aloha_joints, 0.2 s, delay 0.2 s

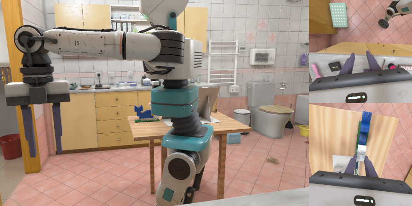R joints 74 88 -85 96 -92 79 -24, 372 -529 150, 0 0 -100, 54 -84 0, 30. L joints 81 122 -78 96 95 -94 -71, 168 661 261, 0 0 -100, -71 -70 0, 46. Torso joints 387. Base. Camera -279 1032 475, 38 -90 -19, -92 -38 -1
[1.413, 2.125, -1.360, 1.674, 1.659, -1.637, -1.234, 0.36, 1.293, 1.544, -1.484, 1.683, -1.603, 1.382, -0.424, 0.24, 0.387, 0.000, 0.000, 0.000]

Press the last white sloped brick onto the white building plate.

[1.412, 2.123, -1.356, 1.676, 1.659, -1.640, -1.230, 0.36, 1.278, 1.538, -1.493, 1.670, -1.596, 1.359, -0.432, 0.16, 0.386, 0.000, 0.000, 0.000]
